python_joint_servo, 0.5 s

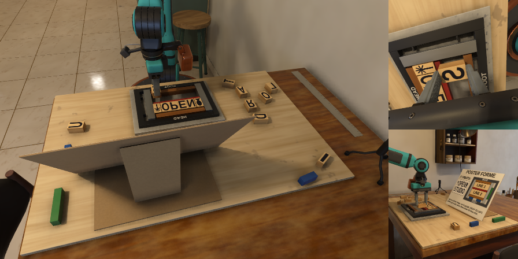R joints -5 -12 119 0 72 -103, 523 42 87, 0 0 -100, -95 -31 0, 47. Camera 1215 202 593, -70 -2 -71, -6 100 3
arm.servo_j([-0.090, -0.203, 2.075, 0.000, 1.264, -1.791])
arm.gripper.move(0.047)

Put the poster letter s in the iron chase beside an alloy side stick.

arm.servo_j([-0.091, -0.196, 2.088, 0.002, 1.247, -1.792])
arm.gripper.move(0.032)
